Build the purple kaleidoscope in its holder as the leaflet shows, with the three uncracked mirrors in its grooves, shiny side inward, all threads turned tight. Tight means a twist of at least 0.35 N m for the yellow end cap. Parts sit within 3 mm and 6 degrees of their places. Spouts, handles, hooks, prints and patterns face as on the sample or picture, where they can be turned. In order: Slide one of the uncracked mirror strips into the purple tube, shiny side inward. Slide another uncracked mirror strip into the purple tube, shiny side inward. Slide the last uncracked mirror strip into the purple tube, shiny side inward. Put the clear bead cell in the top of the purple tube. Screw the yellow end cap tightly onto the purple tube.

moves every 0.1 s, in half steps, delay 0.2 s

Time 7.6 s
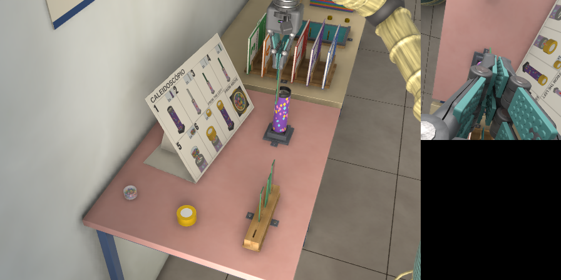C541 R544653505500600500407500535002e629649571

R489498487500498500500 B500500488
R485498482500496500500 B500500486
R482498478 B500500484
R481498477500494500500 B500500482
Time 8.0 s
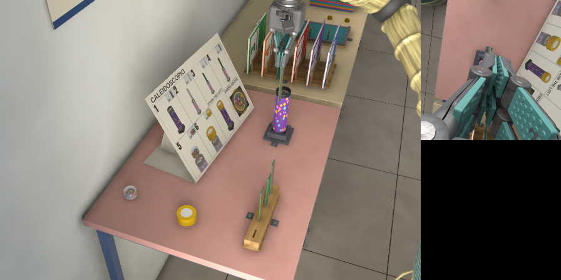C541 R546653507500600500407500537002e633647571

R476498474499494502500 B500500481
R473500471499494502500 B500500480
R471500467500492500500 B500500478
R470498464500492500500 B500500477
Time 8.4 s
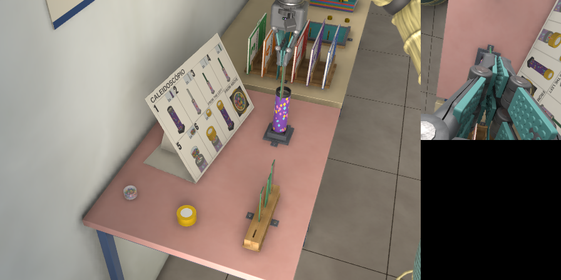C541 R547653509500600500408500538002e640640571

R468498463502492501500 B500500477
R466498462501492503500 B500500476
R465500461499490502500 B500500476
R463500460499490502500e464466482 B500500476
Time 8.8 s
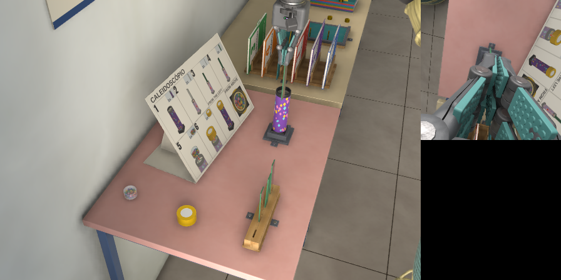C541 R549653510500600501408500539002e647630569

R461500459500490500500 B500500477
R461500459500490500500 B500500477
R464498458499492502500 B500500478
R466498462499492502500 B500500479
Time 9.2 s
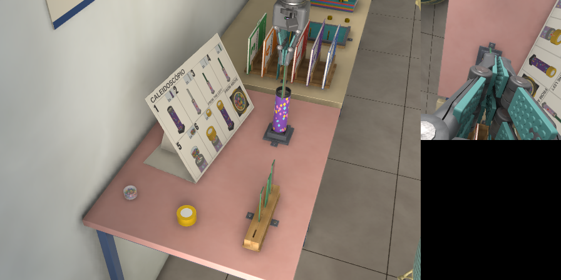C541 R549654510500600500408500539002e652622566

R465498464500492500500 B500500480
R465500464500492500500 B500500481
R469500466500492500500 B500500483
R472498468499492502500 B500500485
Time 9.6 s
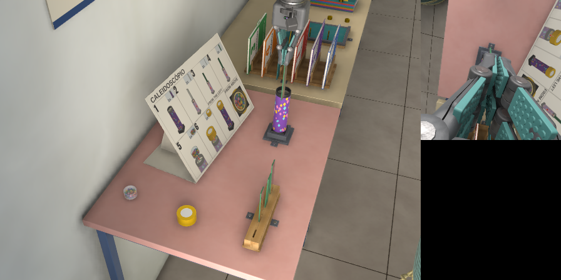C541 R549653510500600500408500539002e655614562

R473500471499494502500 B500500487
R477500473500494500500e471488490 B500500489
R479498476500494500500 B500500492
R481500480500496500500 B500500494
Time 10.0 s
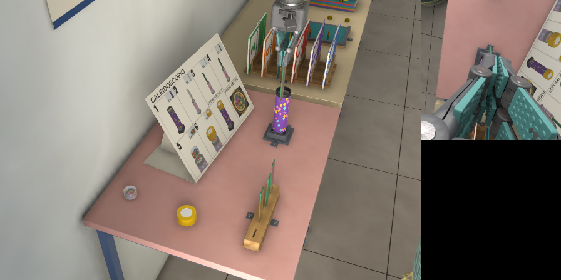C541 R548653509500600500408500538002e656609559

R486500485500496500500 B500500496
R489498487
R492498491
R493500492500498500500
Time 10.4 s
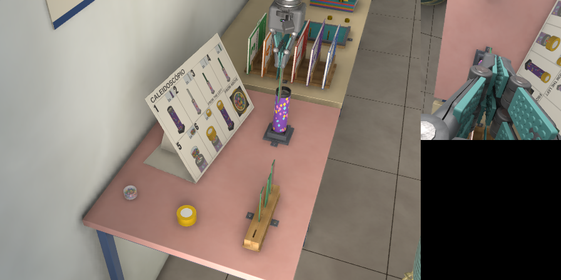C541 R546653507500600500407500536002e654606557

R497500494
hold
hold
R500500500
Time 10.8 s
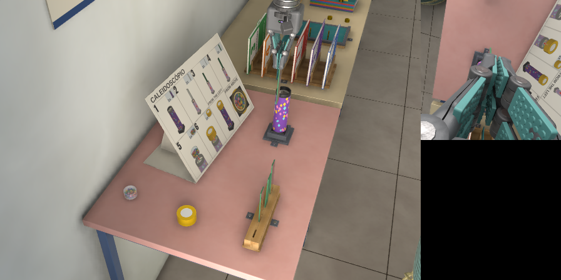C541 R545653505500600500406500535002e653605557

R501500510
R507500525
R512498551
R516498572
R517502586e535540527
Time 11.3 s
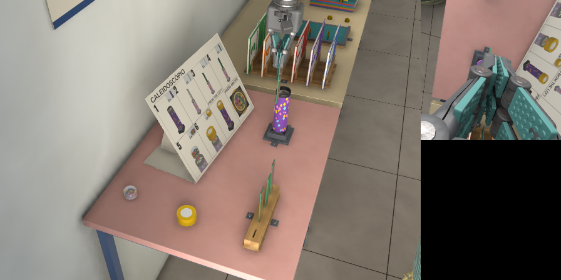C541 R545653507500600500406500535002e654606557

R518508589e535544527
R514518568e526538522
R509524540
R503520515
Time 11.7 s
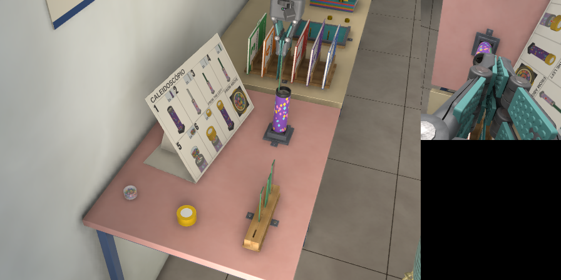C541 R548654523500600499406500535002e661615563

R501512503
hold
hold
hold
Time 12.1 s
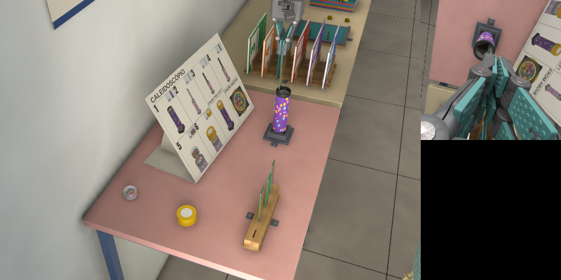C541 R550658531500600500406500535002e664618565

R501506498
R501514498
R501516498
R498516499
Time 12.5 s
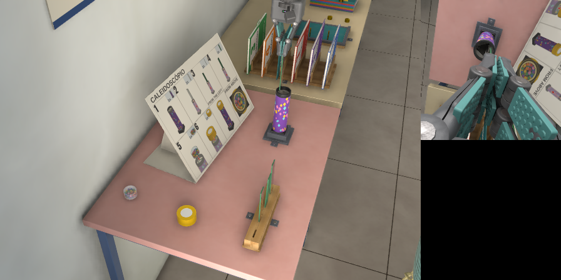C541 R550659531500600500406500535002e664619565

R498514499
R501514498
R501510498
R500506500
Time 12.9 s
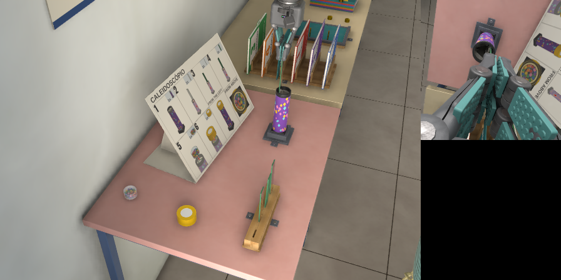C541 R550663531500600500406500535002e664620566

hold
hold
R501500498
hold
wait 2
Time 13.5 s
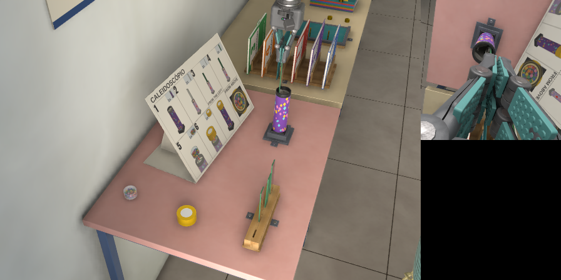C541 R550664531500600500406500535002e664620566

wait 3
R501508498
R501522498
R500540500
R500554500
R500560500e500528512
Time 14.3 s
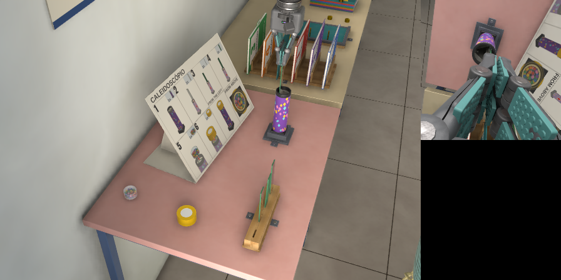C541 R550667531500600500406500535002e664621566

R500562500e497530512
R498562499
R499560497
R501552498
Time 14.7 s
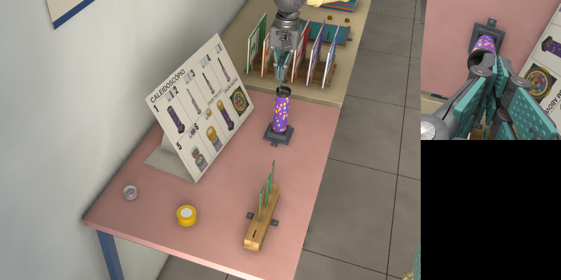C541 R550681531500600500406500535002e664626569

R501538498
R501524498
R501512498500500500510
R500504500500500500509
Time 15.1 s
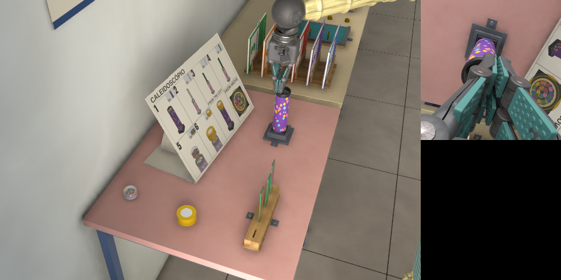C541 R550691531500600500406500535002e664630570

hold
R498498499
R499498497
hold
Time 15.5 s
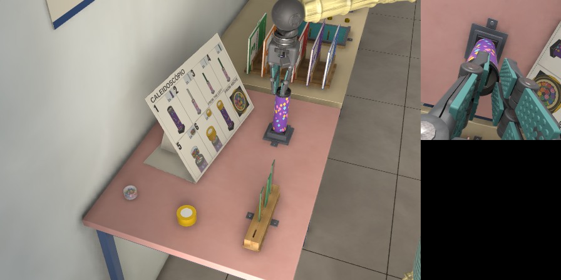C541 R550692531500600500406500535015e664630570

hold
hold
R499490497502500501511
R500480493
R496470475500500500500
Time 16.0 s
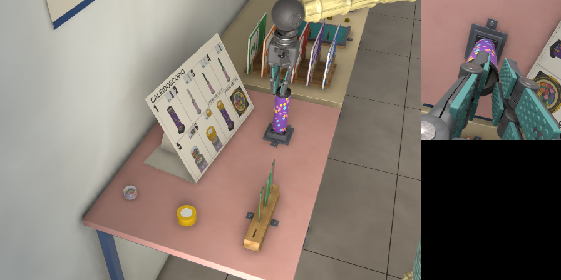C541 R550692531500600500406500535015e664630570

R491470451e476474489
R487484423e462466483
R483500405e450460478
R484508396e443456474
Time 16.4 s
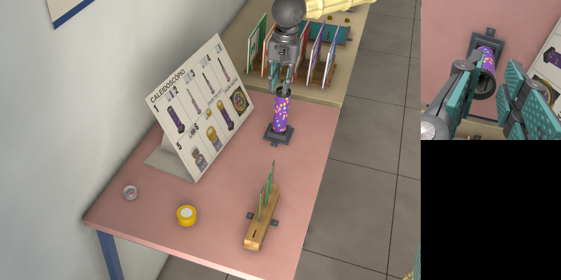C541 R549686524500600500406500535026e661626568

R482508395e439454470
R483508393e437454466
R483508393e434456462
R483508393e432458458
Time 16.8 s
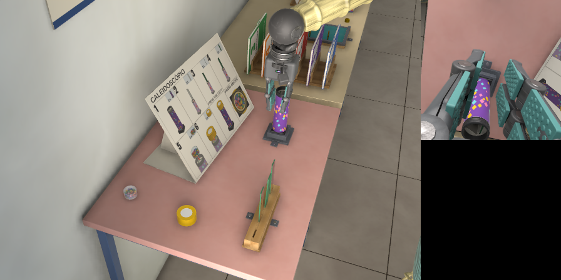C541 R545688502500600501406500535026e650617563

R482508395e429458455
R480506394e427460451
R482508395e427462446
R482508395e426466444
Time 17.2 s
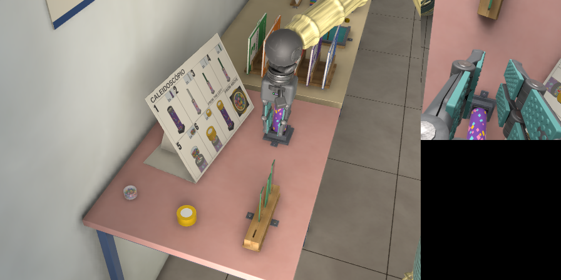C541 R542689482500600501406500535026e635607554

R482508395e427468442
R483512405e433476443
R486516420e443484451
R491522447
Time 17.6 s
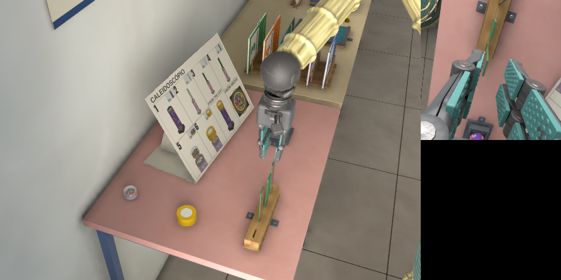C541 R537691458500600501406500535026e618599541

R495524472
R498520487
R499512497
hold
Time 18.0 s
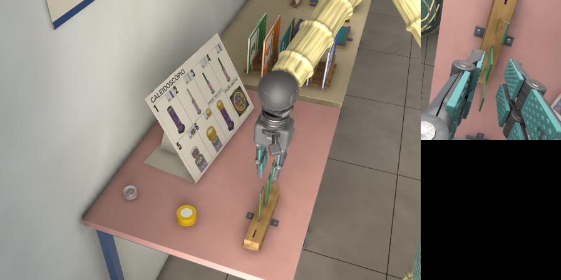C541 R536696448500600501406500535026e609596533

hold
hold
R499508497500500500490
R499516497
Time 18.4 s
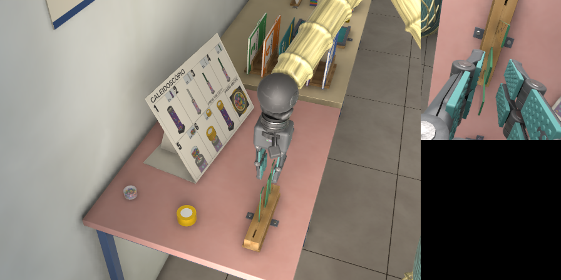C541 R535697448500600500406500535026e608597533

R497524498
R497524498
R498518499
R500510500
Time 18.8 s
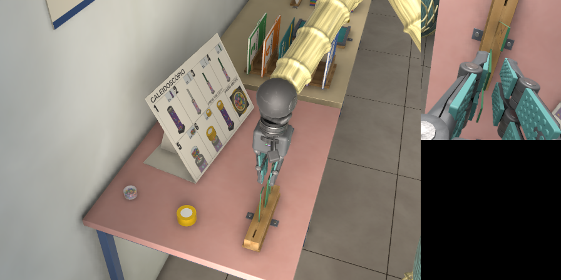C541 R535701447500600500406500535016e606597533

hold
hold
R498500499500500500484
hold
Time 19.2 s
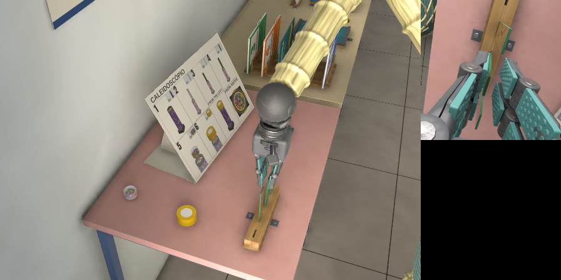C541 R535703447500600500406500535016e605598532

R500500500
hold
hold
hold
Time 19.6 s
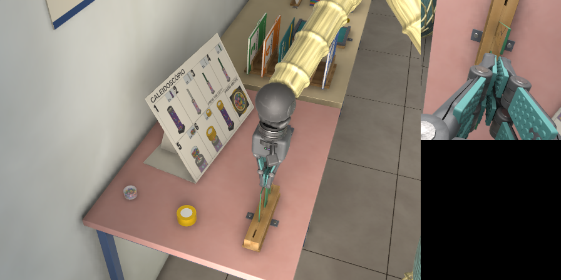C541 R535703447500600500406500535002e605598532

R500488500e504502505
R500472500e509498505
R500448500e520486502
R501426498e529478498
R502406497e534472497
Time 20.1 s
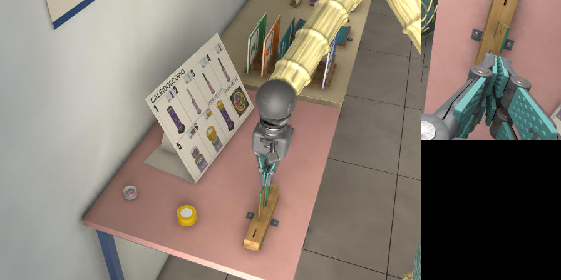C541 R535701448500600500406500535002e606598533

R500394500e537472496
R501390505500502500500e540472498
R504392514500504500500e543476502
R508400535500512500500e552480509
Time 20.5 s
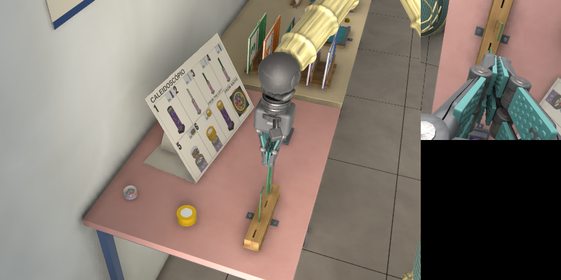C541 R535681448500600500406500535002e613593533

R510414559501522498500e561488519
R516438585501532498500e569500533
R520462602501538498500e573510542
R521480611500540500500e574520545
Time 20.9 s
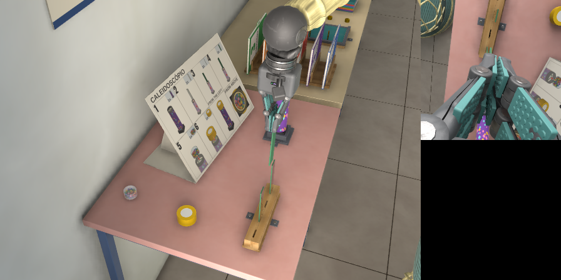C541 R536662453499600500409499541002e625589535

R522492614502542501500e571526545
R522498614503542499500
R520500613501542498500
R522500614501542498500e562532536
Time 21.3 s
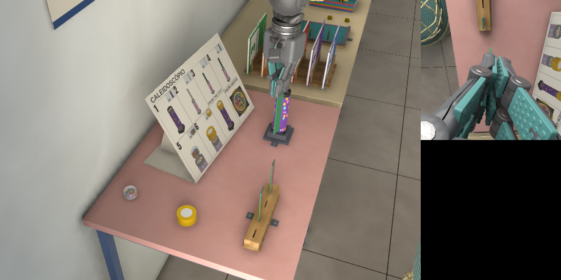C541 R541654478499600499426500568002e641593545

R522500614503542499500e561536535
R522498614503542499500e557536533
R520498613503542499500e553534528
R520504606503540499500e548532525
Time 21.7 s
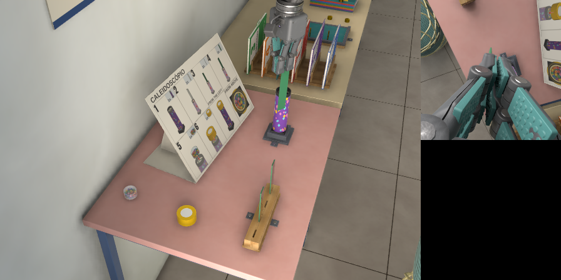C541 R546654502500600499450501587002e655600553

R518512593503534499500e538532522
R512522567503524499500
R506530538503514499500
R501526514503508499500
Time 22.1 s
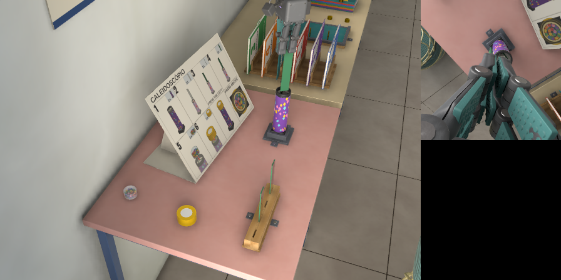C541 R550654522500600499474501597002e665608559

R501514503
hold
hold
hold
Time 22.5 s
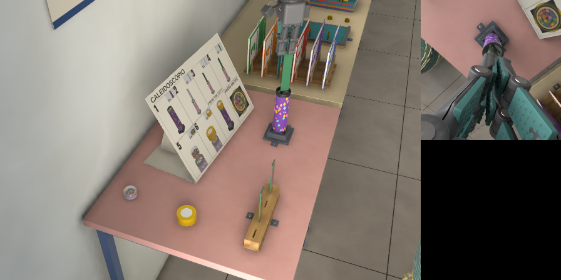C541 R551659530500600500484500599002e667610560

R499510497e498514508
R499518495e495522513
R499520497e495526516
R499518497e496524514
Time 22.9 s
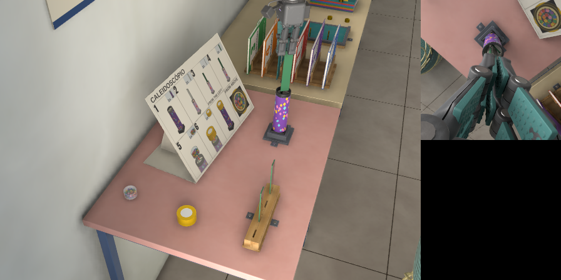C541 R552660530500600500484500599002e667611561

R499514497
R501510498
R500504500
hold
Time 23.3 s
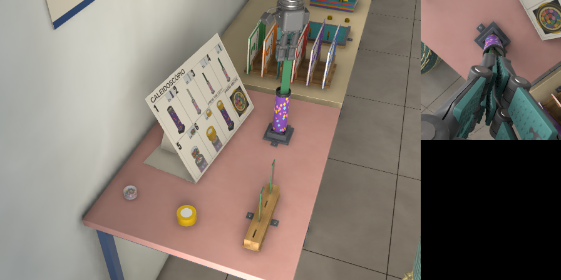C541 R551664529500600500484500599002e666616564

hold
hold
R499508497
R501520498
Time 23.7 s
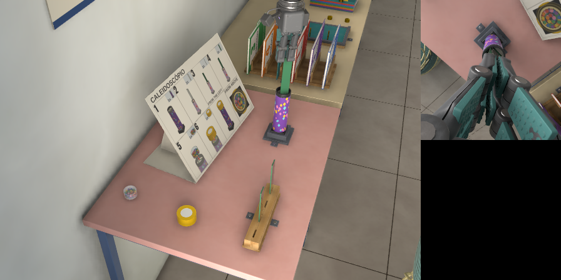C541 R551665529500600500484500599002e666616564

R501538498
R500552500
R498562499e499526513
R498562499e496530514
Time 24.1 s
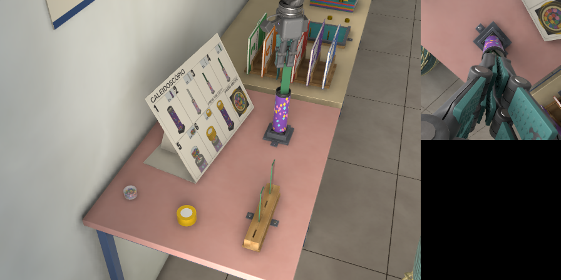C541 R552671529500600500484500599002e666617564

R501562498
R501560498
R501550498
R498538499
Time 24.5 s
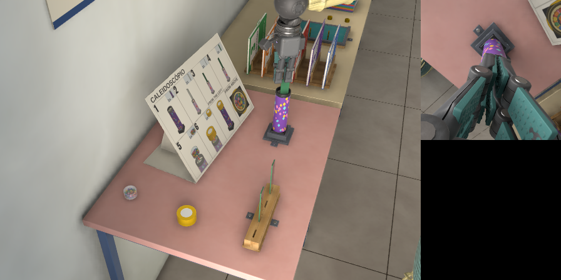C541 R552685529500600500484500599002e665623567

R500524500
R501512498499500502510
R501502498500500500509
hold
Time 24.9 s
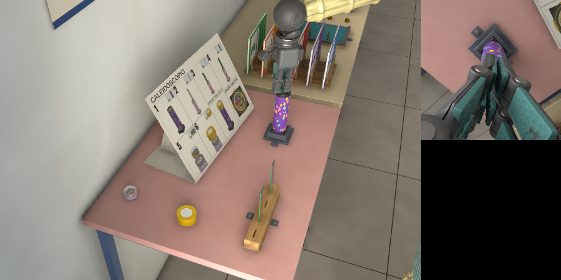C541 R552692529500600500484500599002e665625568

hold
hold
hold
R499488497500498500511
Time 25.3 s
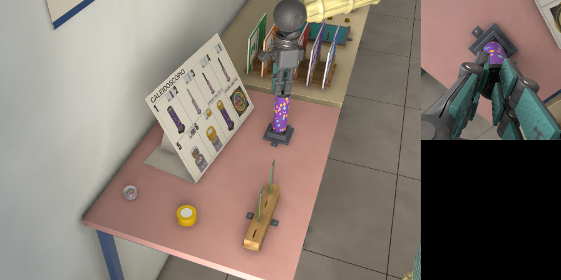C541 R552692529500600500484500599015e665625568

R499478490500496500500
R494472466500486500500
R489476438500474500500e472476489
R484490412500464500500e456470484
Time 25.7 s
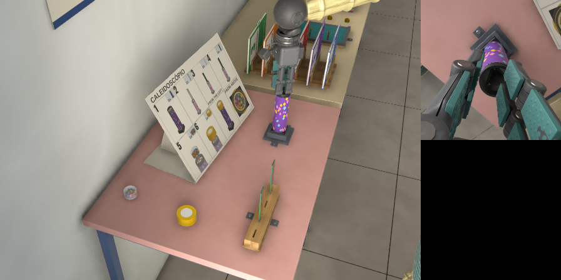C541 R551689528500600500481500598026e665624568

R482504395500456500500e441464478
R481508385500452500500e433462473
R480510382500450500500e429464471
R481510385497450501500e427466467
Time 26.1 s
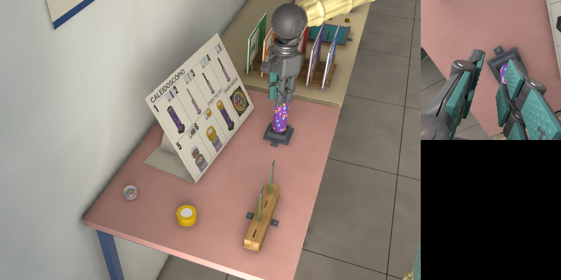C541 R548688509500600501454499589026e655617564

R481510385497450501500e423468465
R480510387497452501500e419472460
R480512387498452499500e417474457
R483512393498454499500e419480456
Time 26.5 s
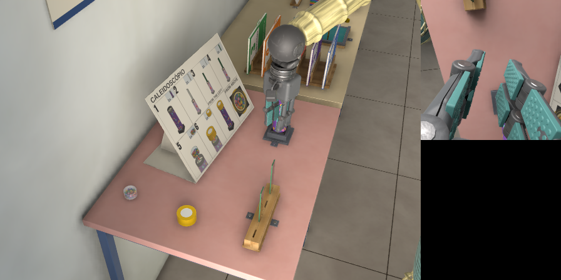C541 R543690485500600501425499566026e639609556

R485514406499460502500e428486461
R490522434499472502500e446496474
R492528461497482501500
R496524484
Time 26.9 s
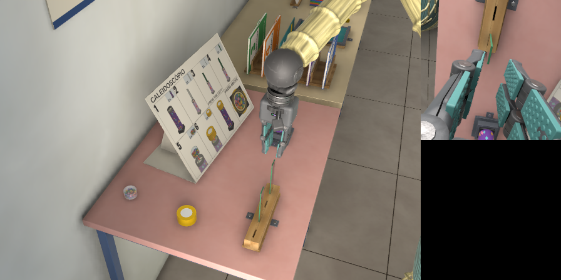C541 R540693463500600501408499540026e622604547

R499514495
hold
hold
hold
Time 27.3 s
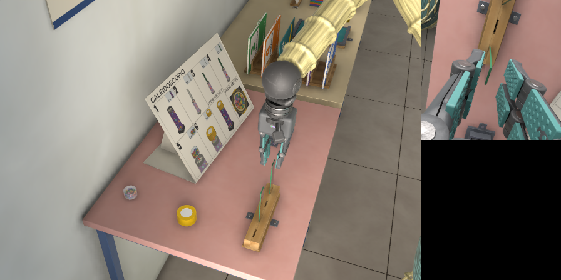C541 R539697460500600500406500535026e616605545

hold
R501508498500500500490
R501516498
R501524498
R501524498500498500500
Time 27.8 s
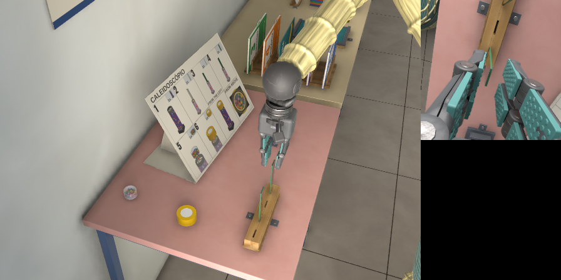C541 R539698460500600500406500535023e616605545

R501518498
R501510498
hold
hold
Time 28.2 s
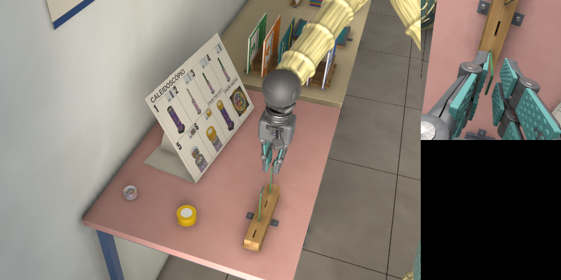C541 R539703460500600500406500535016e614606545

R500500500500500500484
hold
hold
hold
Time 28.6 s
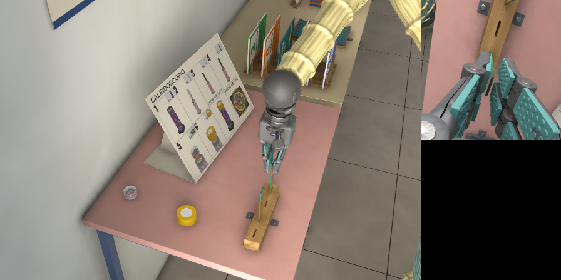C541 R539703460500600500406500535012e614606545

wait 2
R498488499
R498472499e509496501
R501450498e516490500
R502430501500502500500e526480499
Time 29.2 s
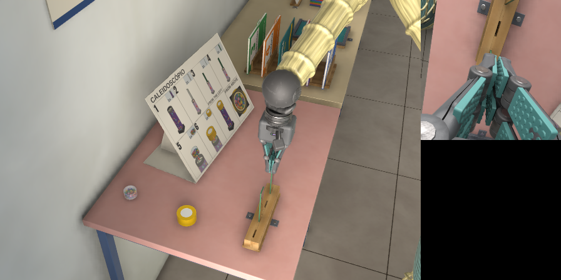C541 R539703460500600500406500535002e615606545

R503412511500508500500e538474499
R504404521500518500500e547474502
R509412540500534500500e556478507
R512428560501548498500e564484514
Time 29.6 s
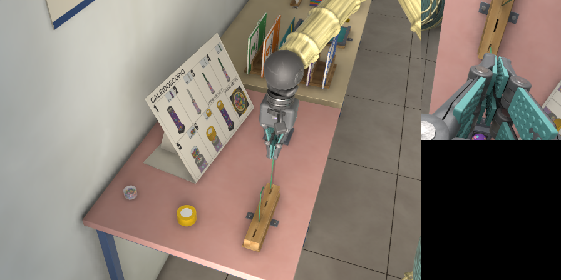C541 R539691460500600500407500536002e620602545

R514446580501562498500e571492520
R517458595503574499500e578498524
R519466603502580501500e581502524
R519470603500582500500e578504522
